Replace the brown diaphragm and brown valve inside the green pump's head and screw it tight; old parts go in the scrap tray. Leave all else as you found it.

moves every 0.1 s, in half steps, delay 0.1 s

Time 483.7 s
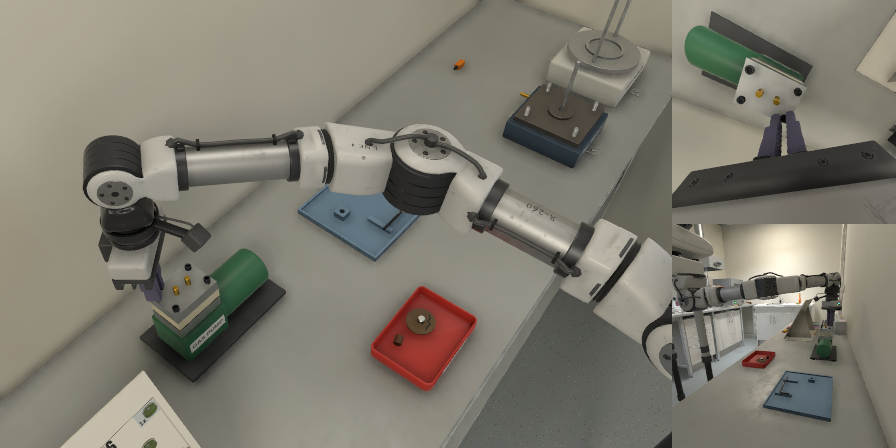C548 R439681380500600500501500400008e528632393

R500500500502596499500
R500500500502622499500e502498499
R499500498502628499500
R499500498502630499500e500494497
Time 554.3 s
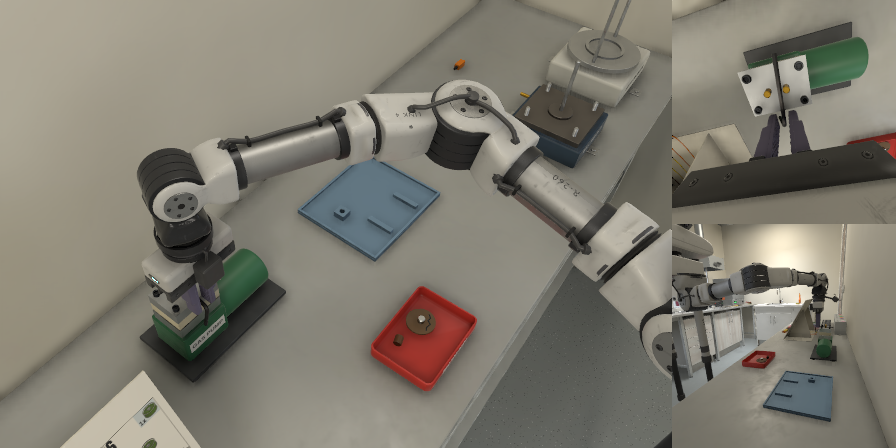C548 R456682376499600500562500578015e541625407

hold
hold
hold
R500500500500500500485
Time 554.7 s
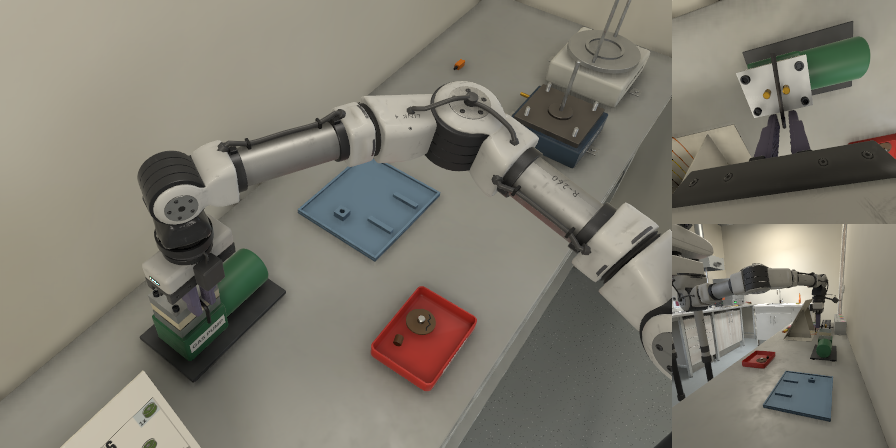C548 R456682376500600500562500578015e541626407

hold
hold
hold
hold
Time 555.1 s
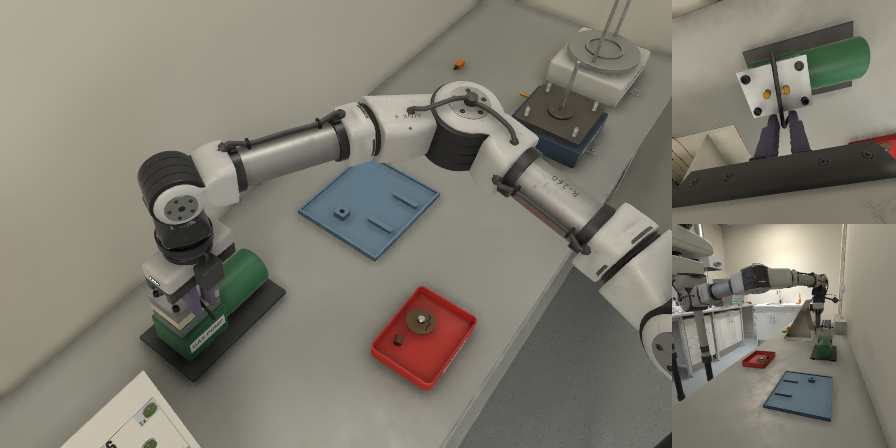C548 R456682376500600500562500578008e541626407

hold
R500498500
R500480500
R500456500
R500442500e502468493
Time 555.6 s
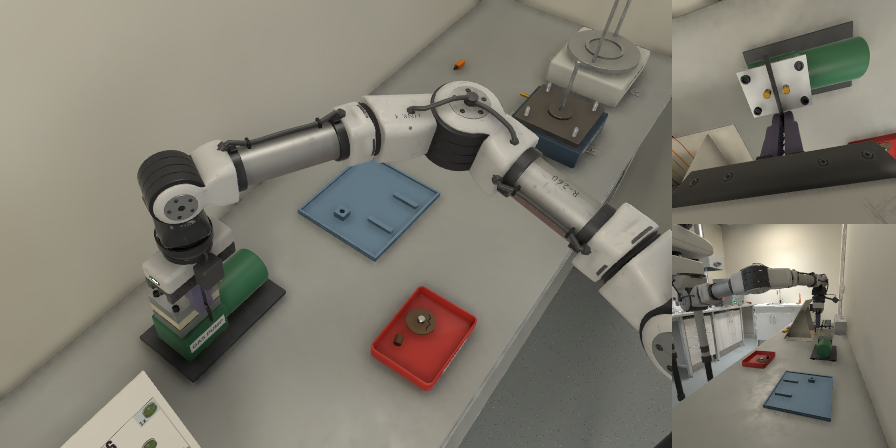C548 R456681376500600500562500578004e541625407

R500442500
R500460500
hold
hold
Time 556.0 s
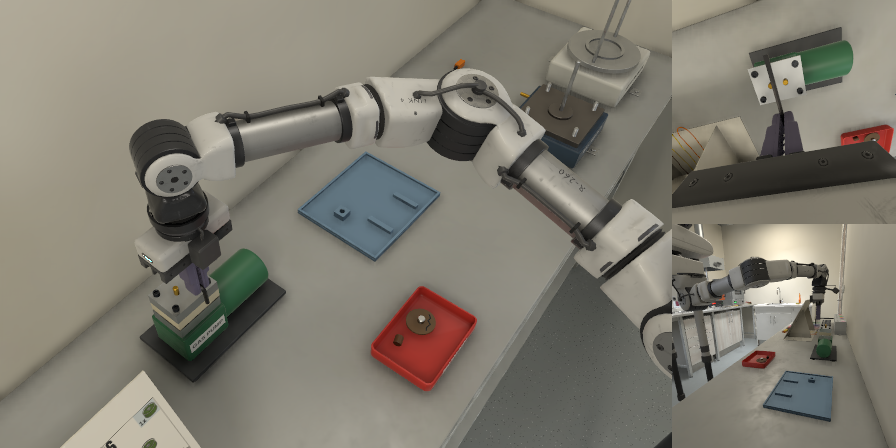C548 R456671376500600500562500578004e541620406

hold
hold
R495500497500458500500
R489498493500414500500e488510492
